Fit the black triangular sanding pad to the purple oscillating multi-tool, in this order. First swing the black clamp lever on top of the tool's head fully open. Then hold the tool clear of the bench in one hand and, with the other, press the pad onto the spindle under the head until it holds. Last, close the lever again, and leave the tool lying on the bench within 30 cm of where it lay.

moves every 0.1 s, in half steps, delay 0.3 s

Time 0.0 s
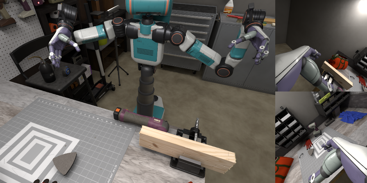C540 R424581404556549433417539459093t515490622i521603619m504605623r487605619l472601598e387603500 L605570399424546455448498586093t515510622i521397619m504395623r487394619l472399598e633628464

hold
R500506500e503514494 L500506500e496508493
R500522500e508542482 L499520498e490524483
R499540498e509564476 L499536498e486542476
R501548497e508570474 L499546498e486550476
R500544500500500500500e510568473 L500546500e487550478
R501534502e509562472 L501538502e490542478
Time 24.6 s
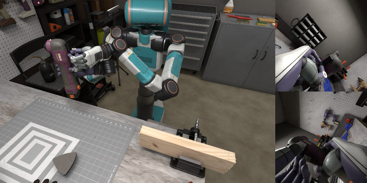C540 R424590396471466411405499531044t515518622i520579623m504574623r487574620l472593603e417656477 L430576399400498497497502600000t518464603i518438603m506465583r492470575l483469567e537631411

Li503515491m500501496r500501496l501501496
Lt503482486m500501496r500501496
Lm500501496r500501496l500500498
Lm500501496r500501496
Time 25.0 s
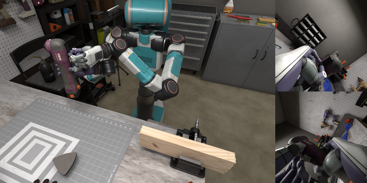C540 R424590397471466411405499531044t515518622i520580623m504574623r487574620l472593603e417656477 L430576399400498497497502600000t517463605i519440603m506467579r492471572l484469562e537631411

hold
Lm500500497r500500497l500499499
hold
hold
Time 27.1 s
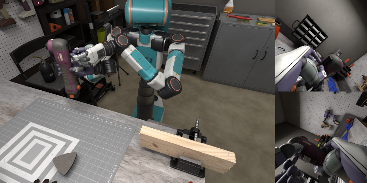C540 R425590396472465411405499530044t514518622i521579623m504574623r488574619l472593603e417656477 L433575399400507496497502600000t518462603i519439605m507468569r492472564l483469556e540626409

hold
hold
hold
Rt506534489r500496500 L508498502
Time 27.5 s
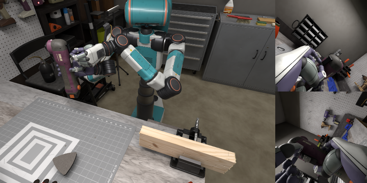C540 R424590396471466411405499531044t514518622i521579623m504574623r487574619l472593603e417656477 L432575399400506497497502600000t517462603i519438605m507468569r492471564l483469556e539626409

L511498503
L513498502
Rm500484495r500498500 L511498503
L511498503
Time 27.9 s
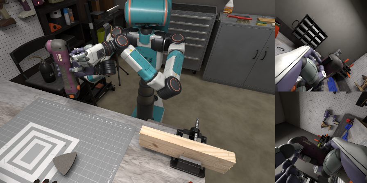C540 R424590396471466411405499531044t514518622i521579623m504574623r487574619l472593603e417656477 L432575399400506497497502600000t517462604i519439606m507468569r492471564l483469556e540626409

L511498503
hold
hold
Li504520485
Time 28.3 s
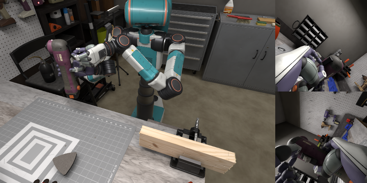C540 R424591396472466410405499531044t514517622i520579623m503574623r487574620l472593603e417656477 L434575399400506497497502600000t518462604i519438606m507468569r492471564l483469556e541627409

L504498502
hold
hold
Rt508534488r501498499 L508494502499500491500
L514490504499500482500
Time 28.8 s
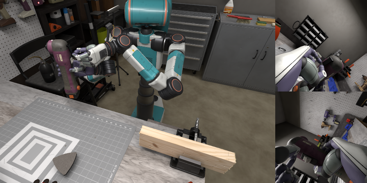C540 R424591396472466410405499531044t513517622i520579623m503574623r487574620l472593603e417656477 L435575399400506497497502600000t518462604i519438606m507468569r492471564l483469556e541627409

Rr500497499 L516486504500500477500
Rr500495499 L514486504501500474500
L511484503500500472500
L511482503500500468500e499434491
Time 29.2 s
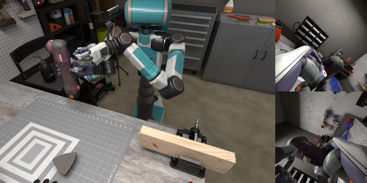C540 R424591396471466410405499531044t513518622i520579623m503574623r487575620l472593603e417656477 L436575399401511496497503600000t518462604i519438606m507468569r492471564l483469556e542623408

L512478505499500466500e497428495
R501492502 L511476503500500465500e493428500
R502494499 L508476502501500467500e490430503
L506476503500498468500e494428506
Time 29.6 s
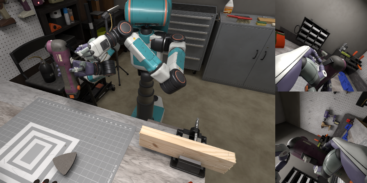C540 R424591396471466411405499531044t514517622i520579623m503574623r487574619l472593603e417656477 L438573399406535496497503600000t519462604i519438606m507468569r492471564l483469556e542611406

L504476502498498469500e499418510
Rr500498500 L502474503501500469500e496416514
R501494502 L500474504501500474500e497424518
L498478504500500479500e499434519
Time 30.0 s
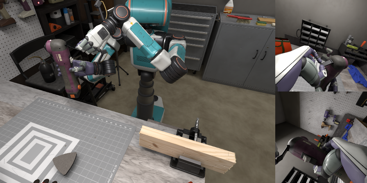C540 R424590396472466410405499531044t515517622i520579623m503573623r487573619l472593603e417656477 L441569399418558496497504600000t519462604i519438606m507468569r492471564l483469556e540595406

L496480505499500487500e494450517
L493480504500500493500e495464515
Rr500499500 L493482504
L495486503
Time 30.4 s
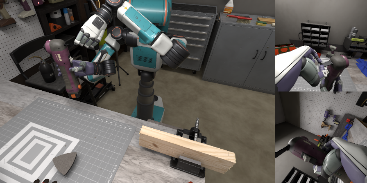C540 R424590396471466410405499531044t516518622i520579623m503573623r487573619l472593603e417656477 L441565399432573496498504600000t519462604i519439606m507468569r492471564l483469556e540578410

Rt503533489i500485499m502485495r500501500
Lt501486492i503513491
Rr501497500 Lt501486492
Rr501495499 Lt498505504i500501502m500496518r499498514l499498514
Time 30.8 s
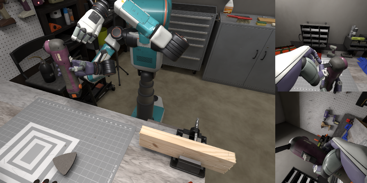C540 R424590396471466410405499531043t517518622i520580623m503573623r487573619l472593603e417656477 L439562399434575496498504600000t519460603i519440605m507468569r492471564l483469556e538572412

Lt498502503
Rr500498500
Lt499504501i499496500l500499502
Lt500508502i499493501l501500501
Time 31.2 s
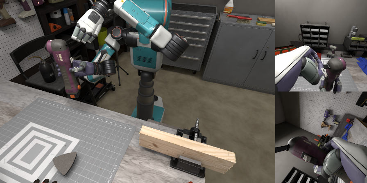C540 R424591396472466410405499531043t515518621i520579623m503574623r487574620l472593603e417656477 L439562399434575496498504600000t519455602i520446602m507468573r492471567l482469560e538572412

Lt499511501i498491501
L503496505t499514500i498490501
R501494502 Lt499513499i499491501l500500501
R500496500 Lt500507500
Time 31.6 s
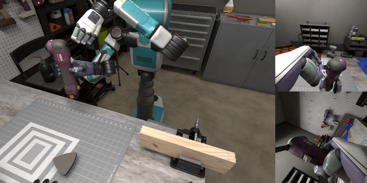C540 R424591396472466410405499531043t514518621i520579623m503574623r487574620l472593603e417656477 L439562399434575496498504600000t518459604i519443604m507464587r491469578l481468569e538572412

Rr500499500 Lt500502500
hold
hold
hold
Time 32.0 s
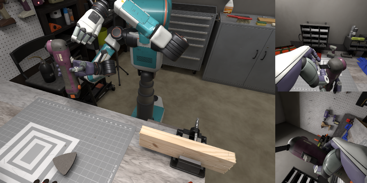C540 R424591396471466410405499531043t515518621i520579623m503573623r487574620l472593603e417656477 L439562399434575496498504600013t517476604i518431605m507464587r491469578l482468570e538572412

L508494502
L521482504500500504500
L533478504499498514500
L535496505498496536500
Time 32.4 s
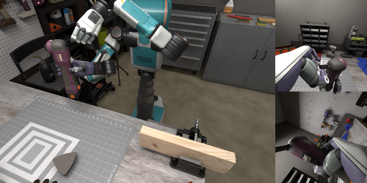C540 R424591396471466411405499531043t515518621i520579623m503574623r487574620l472593603e417656477 L439562399434575496498504600013t517475604i518430605m507464587r491469578l482468570e538572412

L531518505500496556500
R500494500 L527530503500496563500
L523530503499496558500
L516524507498498545500e534576487
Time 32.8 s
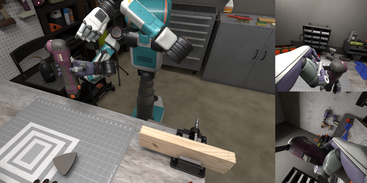C540 R424591396472466410405499531043t515518621i520579623m503574623r487574620l472593603e417656477 L443559399428569495497504600013t517475604i518430605m507464587r491469578l482468570e545576409

L510516506498500529500e520548495
L506506503499500514500e511522498
hold
hold
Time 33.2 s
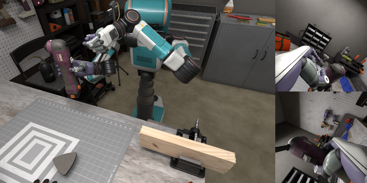C540 R424591396472466410405499531043t515518621i520579623m503574623r487574620l472593603e417656477 L448564400405529492492502600013t517475604i518430605m507464587r491469578l482468570e555597404

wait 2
L502498503
L503498505
hold
L504498502
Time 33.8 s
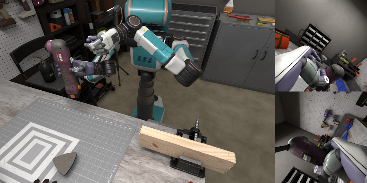C540 R424591396471466410405499531043t515518621i520579623m503574623r487574620l472593603e417656477 L448565400403522492492502600013t517475604i518430605m507464587r491469578l482468570e557599403

hold
Rt504532490i501485499
R502492503 Li500499501
L501498502t501503505i499494506m499497506r500499502
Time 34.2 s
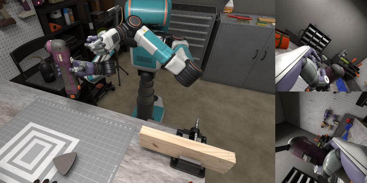C540 R424591396471466410405499531043t515518621i520579623m503574623r487574620l472593603e417656477 L449565400403523492492502600013t517475604i518430605m507464587r491469578l482468570e557599403

R503494498 Lt503513513i500483513m498485521r499495518l500497509
L502498503t499525517i502473513m497458534r496469539l496484526
Lt497528512i503475506m498439528r496443539l490456533
Lt497521505i504485500m499449513r497441523l489440519
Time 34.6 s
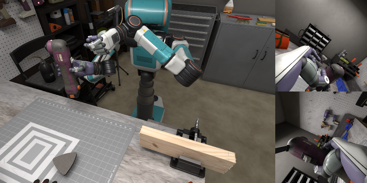C540 R424591396471466410405499531043t514518622i520579623m503573623r487574620l472593603e417656477 L449565400403523492492502600018t518477607i517426610m506462591r491468580l482468571e557599404

Lt499511500i503494498r500461505l494449502
R499494503 Lt500505500m501489499r501480497l499477496
Lr501489496l502492497
L498500504499500503500t499497500i500501501m500503500r500495498l501497499
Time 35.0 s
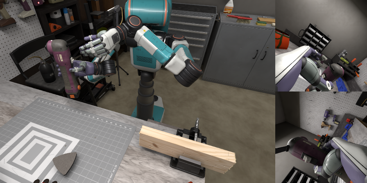C540 R424591396472466410405499531043t514518622i520579623m503573623r487574620l472593603e417656477 L449565400403523492492502600088t516505622i520399620m503406624r487417623l473428605e557599403

L491506501500500512500t499492500i500505502m500508500r500502499l501500500
Rt506533489r500498499 L480512498500502521500t499489500i500508503m500511500r500508500l500504502
L472516496499502526500t500490500i500510503m500504500r500510500l500506503
L467518496498502529500t500496500i500504501m500504500r500504500l500502501
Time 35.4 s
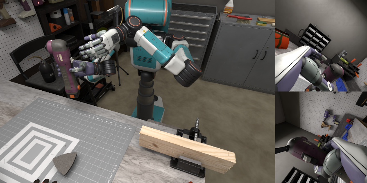C540 R424591396472466410405499531043t514518622i520579623m503573623r487574620l472593603e417656477 L448565400403521491492502600093t515508622i521398619m504398623r488396620l472401600e557600403

Rr500495499 L459518496499502531500t500497500i500504501m500503500r500503500l500502501
L449516495499502526500t500494500r500502500l500502501e445570516
L438510497498502517500t500502500i499500500m500500499r500499500l500501500e433554520
L441502498499500510500t500501500i500501500m500500499r500501500l500501500e441524518
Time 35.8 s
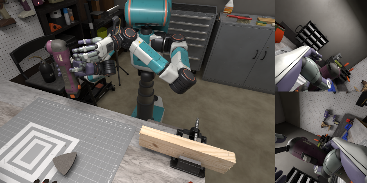C540 R424591396471466410405499531043t514518621i520579623m503573623r487574619l472593603e417656477 L441569399400501493493501600077t515498622i521407622m504406623r488405620l472406602e552611404

Rt506533489r500498500 L466496501t500490500i500507501m500504500
L492498502t500499499i500501500m500501500r500501500
R504492502 Lr500501500l500501501
Lm500499500l500502501
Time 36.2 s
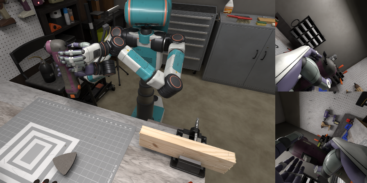C540 R424591396471466410405499531043t514518622i520579623m503573623r487573619l472593603e417656477 L428570398401490494494501600074t515497622i521409622m504407622r488406620l472408603e540621407

L499498503t500503500l500501501
Ll500499500
hold
hold
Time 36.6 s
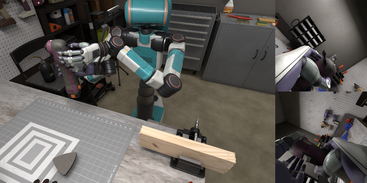C540 R424591396472466410405499531043t515518622i520579623m503573623r487573619l472593603e417656477 L428570397401489494494501600072t515496621i521409622m504408622r488408620l472409604e539622408

hold
hold
L506496503t500499500i500507501m500503500r500501500l500502501
Lt500496500i500510501m500505500r500504500l500504501
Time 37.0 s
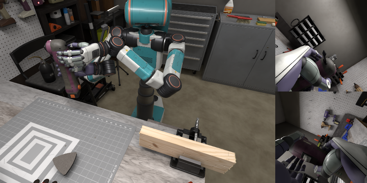C540 R424591396471466411405499531043t515518622i520579623m503573623r487573619l472593603e417656477 L428570398401489494494501600073t515497622i521409622m504408623r488408620l472408603e539622408

L504498502m500505500l500504501
Lt500496500m500505500r500504500
Lt500497500i500503500m500505500r500504500l500499500
Lt500497500m500505500l500498500
R501494502 L501498502t500497500i500498500m500505500r500504500l500499500
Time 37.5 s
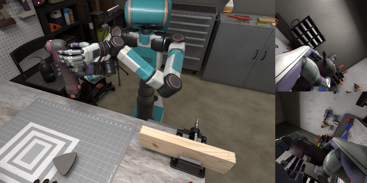C540 R424591396472466410405499531043t515518622i520579623m503573623r487573619l472593603e417656477 L428570397401489494494501600063t515494622i521418623m504413623r488411620l472412604e539622408

R502494499 L503498501t500496500m500505500r500504500l500503501
Lt500499500i500498500m499500500r500504500l501504501
R503492501 Lt501485498i500508499m500504499r500506500l501507502
L501498502t502471494i499516499m500509498l500507502
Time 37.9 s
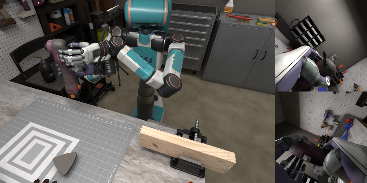C540 R424591396471466411405499531043t515518622i520579623m503573623r487573619l472593603e417656477 L428570398401489494494501600056t515490622i521419623m504418623r488415620l472411604e539622408

Lt503463490i499519498m500512498r500505499
R501494502 Lt502465490m500512498r500506499
L500498504t502464489i500521497m501515497l500503501
hold
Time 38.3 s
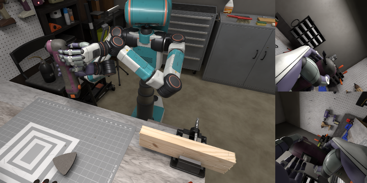C540 R424590396472466410405499531043t515518622i520579623m503573623r487573619l472593603e417656477 L428570398401489494494501600053t515487622i521419623m504419623r488418620l473417606e539622408

hold
Lt502464488
hold
hold
